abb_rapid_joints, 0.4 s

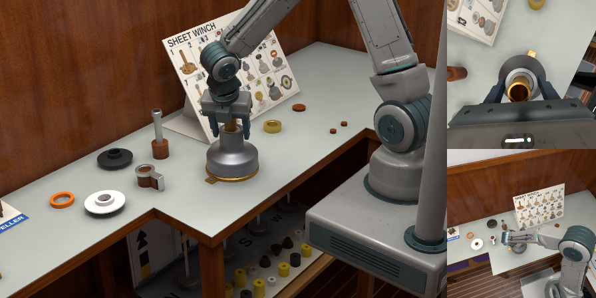R joints 10 22 47 122 -44 55 -52, 442 141 102, 15 -29 -94, -88 -47 0, 66. Torso joints 492. Base. Camera -462 1132 806, 60 -64 -49, -74 -67 -4
MoveAbsJ [9.6,22.1,47.3,121.9,-44.2,55.2,-51.9], vmax, fine, tool0;
g_MoveTo 65.8;
Set_torso [492.1];
Set_base [0.0,0.0,0.0];

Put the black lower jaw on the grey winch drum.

MoveAbsJ [9.5,20.8,48.6,120.2,-41.8,57.5,-53.4], vmax, fine, tool0;
